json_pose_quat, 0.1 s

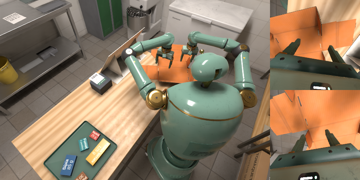R 581 -58 96, -1 1 -100, 12 99 0, 68. L 508 139 122, -8 2 -100, 50 86 -3, 96. Base. Camera -305 355 911, 59 0 -81, 0 -100 0
{"right": {"position": [0.581, -0.058, 0.096], "rotation": [0.005, -0.060, -0.998, -0.002], "gripper": 0.068}, "left": {"position": [0.508, 0.139, 0.122], "rotation": [0.041, -0.260, -0.965, 0.003], "gripper": 0.096}, "base": [0.000, 0.000, 0.000]}

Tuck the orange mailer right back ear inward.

{"right": {"position": [0.615, -0.088, 0.099], "rotation": [0.005, -0.061, -0.998, -0.002], "gripper": 0.061}, "left": {"position": [0.508, 0.112, 0.121], "rotation": [0.019, -0.327, -0.945, 0.003]}}
